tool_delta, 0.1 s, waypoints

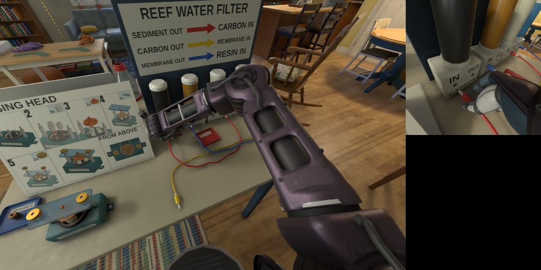R -154 451 426, -45 87 19, 64 16 76, 8, tips 16 26 106, 18 50 106, 2 43 100, -8 32 49, -18 31 45. Base. Camera 499, 0 72 69, 100 0 0

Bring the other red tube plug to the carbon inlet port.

R505500503493510504492t496520493i499492498m502492496r500500500l500501501 B500500500
